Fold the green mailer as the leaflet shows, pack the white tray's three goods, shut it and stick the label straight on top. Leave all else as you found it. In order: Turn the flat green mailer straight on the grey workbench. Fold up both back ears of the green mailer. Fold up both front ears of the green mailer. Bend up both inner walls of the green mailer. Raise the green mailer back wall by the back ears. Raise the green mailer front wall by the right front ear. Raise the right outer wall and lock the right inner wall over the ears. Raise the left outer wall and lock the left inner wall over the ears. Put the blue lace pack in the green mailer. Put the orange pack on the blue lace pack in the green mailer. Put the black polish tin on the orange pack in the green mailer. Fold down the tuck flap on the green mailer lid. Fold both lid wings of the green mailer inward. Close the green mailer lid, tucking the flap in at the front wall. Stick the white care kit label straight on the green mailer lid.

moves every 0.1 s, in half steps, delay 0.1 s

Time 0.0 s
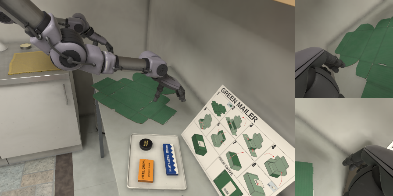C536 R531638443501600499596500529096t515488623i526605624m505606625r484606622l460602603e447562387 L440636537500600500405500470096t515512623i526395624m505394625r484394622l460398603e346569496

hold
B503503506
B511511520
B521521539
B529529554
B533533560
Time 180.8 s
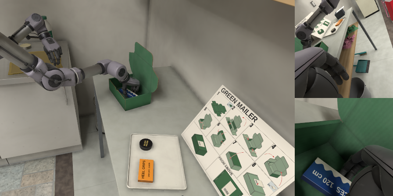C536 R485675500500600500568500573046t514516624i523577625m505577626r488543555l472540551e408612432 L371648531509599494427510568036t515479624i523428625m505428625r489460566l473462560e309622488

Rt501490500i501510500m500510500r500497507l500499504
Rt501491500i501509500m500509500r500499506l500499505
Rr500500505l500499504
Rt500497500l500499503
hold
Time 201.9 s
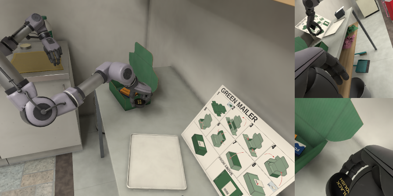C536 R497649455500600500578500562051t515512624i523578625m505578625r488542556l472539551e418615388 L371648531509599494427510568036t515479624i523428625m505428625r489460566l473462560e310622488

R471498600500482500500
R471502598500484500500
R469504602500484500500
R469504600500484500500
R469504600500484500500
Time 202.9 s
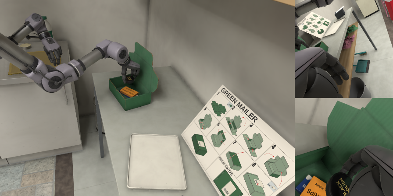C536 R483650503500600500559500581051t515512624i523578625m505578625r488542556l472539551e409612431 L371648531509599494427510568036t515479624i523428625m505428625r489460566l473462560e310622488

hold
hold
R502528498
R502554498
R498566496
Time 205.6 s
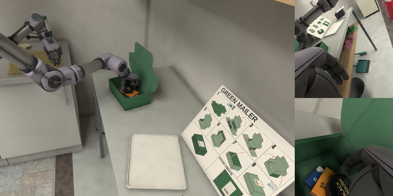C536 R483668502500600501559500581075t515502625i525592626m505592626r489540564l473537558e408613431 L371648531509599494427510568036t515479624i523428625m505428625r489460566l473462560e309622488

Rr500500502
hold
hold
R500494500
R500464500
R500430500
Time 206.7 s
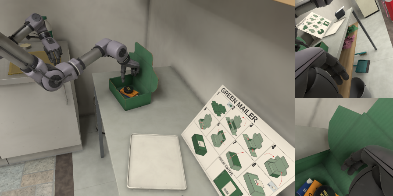C536 R483649502500600500559500581075t515502625i525592625m505592626r489540566l473538559e409612431 L371648531509599494427510568036t515479624i523428625m505428625r489460566l473462560e310622488

hold
R482480502514494501500t500501500i500499500m500498500 L502500498502500500500
R461458505530488503500t500504500i500495500m500495500 L504500496504498500500
R451448504536486503500 L505500492504498498500
R453450504536488505500t500504500i500495500m500495500 L505500492506498499500
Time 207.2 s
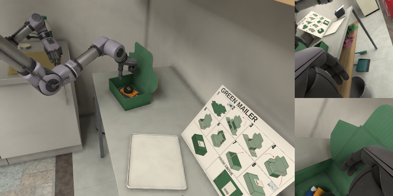C536 R477642503499599516554487583068t515504625i524588625m505588626r489540566l473538559e406616424 L372648530509600496427509567036t515479624i523428625m505428625r489460566l473462560e310623486

R455448506538488505500t500504500i500495500m500495500 L504500496
R455450504538486505500t500504500i500495500m500495500 L505502494506498501500
R453450506538486505500t500504500i500495500m500495500 L505502494
R453452508536486505500t500504500i500495500m500495500 L505500494506498499500
R453454510536486505500t500504500i500495500m500495500 L504500496
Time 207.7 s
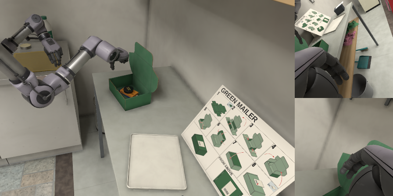C536 R463627507490587549544460580054t515511625i523580625m505580626r489540566l473538559e402621412 L373648529510599502425506566036t515479624i523428625m505428625r489460566l473462560e313623482

R451454512538488503500t500504500i500495500m500494500 L505500494504500498500
R446456515538488503500t500504500i500495500m500494500 L505500494504500500500
R444458519536486505500t500504500i500495500m500494500 L504500496502498500500
R444458521538486505500t500504500i500495500m500494500 L506500497
R444460523538486505500t499505500i500495500m500494500 L504500496
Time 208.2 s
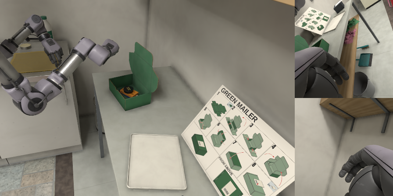C536 R450616511482568571538438569041t516516625i523573625m505571626r489540566l473538559e397624406 L375648528510599504425505566036t515479624i523428625m505428625r489460566l473462560e314623479

R442462523536486505500t499505500i499495500m500494500 L505500494
R444458523536486503500t500505500i499495500m500494500 L505500494500498500500
R444460523536488503500t500505500i499495500m500494500 L506500497
R444462523536488505500t500505500i499494500m500494500 L506500497
R442462523538486505500t500505500i499494500m500494500 L504500496
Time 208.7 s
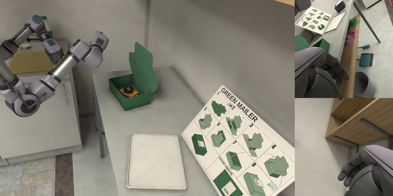C536 R434604518471542586533420550024t515524625i522564626m505561626r489540566l473538559e390625406 L376648527510599504424505565036t515479624i523428625m505428625r489460566l473462560e316622478

R448464521534486503500t500506500i499494500m500494500 L504500496
R469476513522492502500t500506500i499494500m500494500
R489490507t500506500i499494500m500494500
Rt500506500i499494500m500495500 L500500498500498500500
R500500500t500506499i499494499m500496499
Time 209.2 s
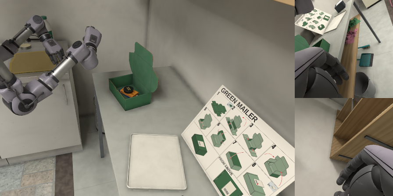C536 R427598521465526590532413538006t515532625i521555626m505552626r489540566l473538559e388625408 L377648526510599504424505565036t515479624i523428625m505428625r489460566l473462560e317622477

Rt500506499m500498499
Rt500505500
Ri500499500
Rt500504500
R498502502500498500500t500504500i500501500
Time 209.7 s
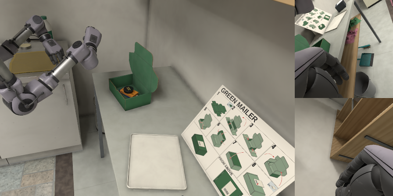C536 R427598521465527590532413538000t515539625i521551625m505550625r489540566l473538559e388625408 L377648526510599504424505565036t515479624i523428625m505428625r489460566l473462560e317622477

Rt501510497i500495498m500496498r500500499l500500499 L502498502
Rt503523490i499487495m500489494r500500497l500500498
Rt504526487i499485494m500487493l500500497 L500500500
Rt502517493i499489496m500493496r500500497
Rt501507497i500494498m500498499r500500497l500500498 B503499497
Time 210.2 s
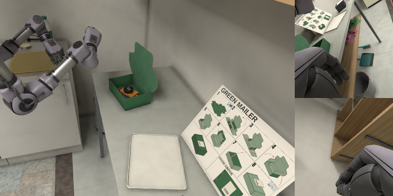C536 R427599522464527590532413538000t515544623i521551626m505547624r489540563l473538556e388625409 L377648526510599504424505565036t515479624i523428625m505428625r489460566l473462560e317622477

Rt500500499i500498499m500502501r500500497l500500498 B512495487
Rt500500499r500500497l500500498 B525489474
Rr500501498l500501498 B537484461
B548479451
Rr500501501l500501500 B554476444
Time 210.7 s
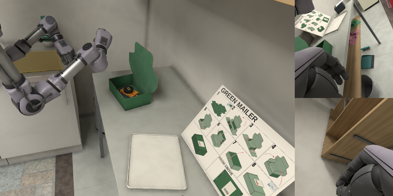C536 R450599517474527593536413535000t515541623i521551625m505549625r488541559l473539554e400625409 L401648527510599503431505572036t515479624i523428625m505428625r489460566l473462560e336622484

Rr500500501 B558474439
Rr500500501l500500501 B556474440
B553476444
B548478449
Rm500499500 B538483459
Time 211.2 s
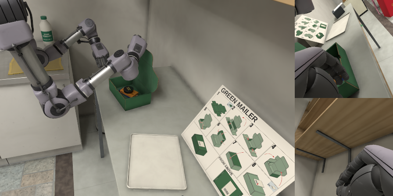C536 R496599501494527596542413527000t515541623i521551625m505549625r488541560l473539554e424625406 L450648521511599501448505585036t515479624i523428625m505428625r489460566l473462560e378622493

B525489473
B513495486
Rt500503499
hold
hold
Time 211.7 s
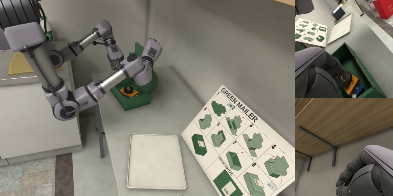C536 R506599496499527596544413524000t515541623i521551625m505548625r488541560l473539554e430625404 L461648518511599500452505588036t515479624i523428625m505428625r489460566l473462560e388622493

hold
hold
hold
R500504500 L500522500
R502508502t501504499i500497499 L500544500502500498500
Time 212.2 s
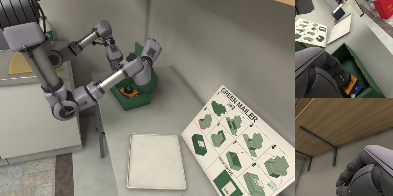C536 R507599496499526596544413524000t515541623i521551625m505548625r488541560l473539554e429625404 L461651518511599500452505588036t515479624i523428625m505428625r489460566l473462560e387622493

R502510502 L500554500504500498500
R502510502 L500552502506500497500
R504510502 L502552502506500497500
R504510502 L500550500506498497500
L500532500
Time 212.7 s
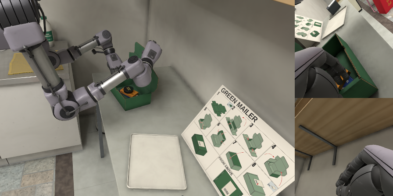C536 R507602496499526596544413524000t515541623i521551625m505548625r488541560l473539554e430625404 L462663518513599505452502588036t515479624i523428625m505428625r489460566l473462560e384623491

hold
Rt500503499i500498499
hold
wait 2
R498500500 L498500500
hold
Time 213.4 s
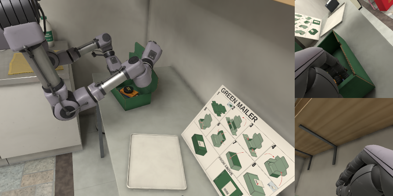C536 R507602496499527596543413524000t515541623i521551625m505548625r488541560l473539554e430625404 L461665518514599505451502587036t515479624i523428625m505428625r489460566l473462560e383624491

Rt501504499i500497499
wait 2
R500506500t500503499 Lt500498500i500503500m500504500
R500512500 Lt500496500i500504500m500505500
R500516500 Li500504500m500505500
R500514500 Lt500496500i500504500m500505500
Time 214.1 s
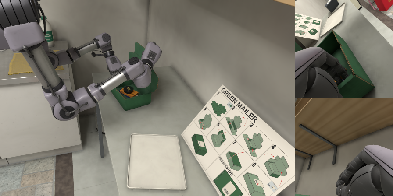C536 R507604496499526596543413524000t515541624i521551625m505548625r488541560l473539554e430625404 L461665518514599505451502587029t515476624i522432625m505433625r489460566l473462560e383624491

R500510500 Lt500497500i500504500m500505500
Ri500498499 Lt500497500i500505500m500506500
Rt501508497i500494498m500496498r500500501 Lt500497500i500505500m500506500
Rt503522491i499487495m500489494 Lt500496500i500505500m500506500
Rt505532484i498481492m500484490r500500499l500500499 Lt500496500i500505500m500506500
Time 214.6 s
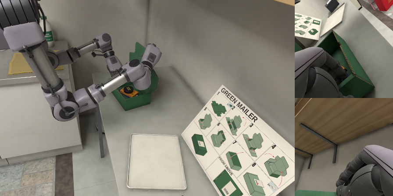C536 R507605496499526596543413524000t515542623i521551625m505549625r488541560l473539554e430625403 L461665518514599505451502587018t515472624i522438625m505441626r489460566l473462560e383624491

Rt503524489i499485494m500488493r500501497l500501498 Lt500496500i500505500m500501499
Lt500496500i500505500m500500499
Rt504525487i499483492m500487492r500501497l500501498 Lt500496500i500505500
Rt505528485i498481491m500486491 Lt500496501i500500499
Rt506531481i498479489m500484489 Lt500496500i500500499
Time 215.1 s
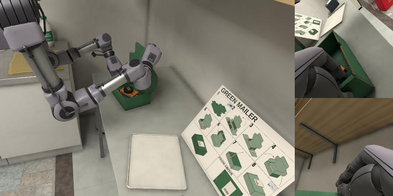C536 R507605496499526596543413524000t514545623i521551626m505547624r488543557l472540552e430625403 L462665518514599505451502587008t515466624i521443626m505442625r489460566l473462560e383624491

R492502495t506533480i498478489m500483489l500500499 Lt500494498i499507498m500504498
R479504488 Lt502480491i499515495m500511495r500500498l500500498
R467506483 Lt504468483i498522491m500517491r500500497
R464508481 Lt505464480i498522489m500517490r500500497l500500497
R464510481 Li498522490m500517491r500500497
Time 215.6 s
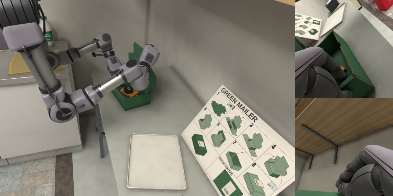C536 R503605494499526596543413524000t514546622i521551626m505547624r488543556l472540551e425626400 L462665518514599505451502587004t514463623i521445625m505444624r489460563l473462558e383624491

R464510481 Lt506465481r500500497l500500498
R468510481 Ll500500498
R471512483 Lr500499497l500500498
R479514488
R489518493 Lr500499497l500499498
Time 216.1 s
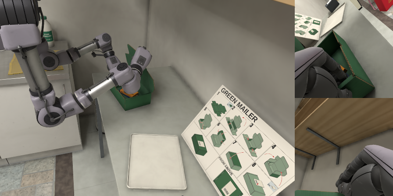C536 R494607489499526596543413524000t514547622i521552626m505547624r488543556l472540551e417627395 L462665518514599505451502587003t514463623i521445626m505444625r488459559l473462554e383624491

R494522497
R494526497
R494526497 Li498522489r500499499l500499498
R496522498t505529482
hold
